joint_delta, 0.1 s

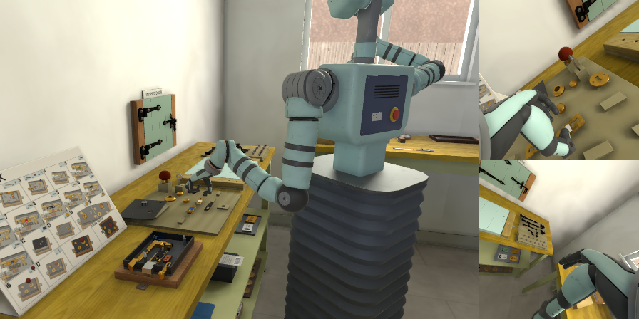R joints -13 98 42 114 122 -94 55, 366 -425 415, 0 0 -100, 100 0 0, 81, tips 13 -10 103, 18 89 104, 3 90 105. L joints -9 7 11 120 20 -95 72, 350 380 31, 11 -9 -99, -63 -78 0, 18, tips 13 -18 91, 14 -61 92, 6 -37 62. Torso joints 390. Base. Camera -632 953 478, 77 -59 -27, -60 -80 2

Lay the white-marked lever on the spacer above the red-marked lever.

R500499499501498501500500 L491521478479488528524499t500500500i500500500m500500500 T501 B500500500
